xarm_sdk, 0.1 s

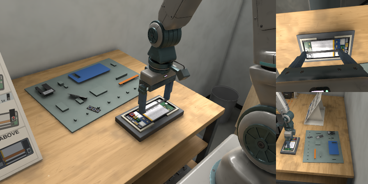R 400 -68 56, 0 0 -100, -1 100 0, 103. Camera 33 378 479, 59 -58 -56, -67 -74 7
arm.set_servo_cartesian([400.2, -68.1, 55.6, -179.9, 0.0, -179.5])
arm.set_gripper_position(795)

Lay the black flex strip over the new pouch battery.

arm.set_servo_cartesian([379.7, -62.7, 45.5, -180.0, -0.4, -179.5])
arm.set_gripper_position(777)
